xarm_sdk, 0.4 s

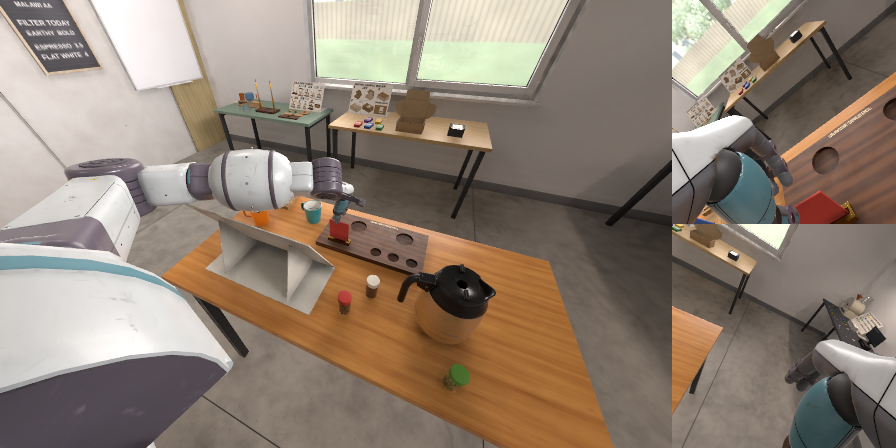R 483 -578 1299, 0 0 -100, 100 0 0, 119, tips 21 -14 152, 30 130 154, 6 130 155. L 660 432 956, 3 16 -99, -94 -33 -8, 24, tips 21 -36 153, 30 -81 154, 5 -80 154. Base. Head 39 41. Camera 182 53 1449, 58 48 -66, 64 -77 0
right.set_servo_cartesian([482.5, -578.1, 1299.0, 179.9, -0.2, 90.0])
right.set_gripper_position(850)
right.move_thumb(21.3, -13.6, 151.9)
right.move_index(30.0, 129.6, 153.6)
right.move_middle(5.7, 130.3, 154.5)
left.set_servo_cartesian([659.7, 431.7, 955.6, -175.6, 7.9, -70.1])
left.set_gripper_position(171)
left.move_thumb(21.4, -35.9, 153.3)
left.move_index(30.3, -80.6, 154.4)
left.move_middle(5.5, -79.9, 154.4)
base.move(0.0, 0.0, 0.0)
head.move(39.4, 41.4)

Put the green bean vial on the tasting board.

right.set_servo_cartesian([482.5, -578.1, 1299.1, 179.9, -0.2, 90.0])
left.set_servo_cartesian([656.3, 422.4, 1004.0, -176.7, 5.9, -70.5])
left.set_gripper_position(250)
left.move_thumb(21.4, -29.3, 153.3)
left.move_index(30.3, -87.2, 154.4)
left.move_middle(5.5, -86.6, 154.4)
base.move(0.1, 0.1, 0.0)
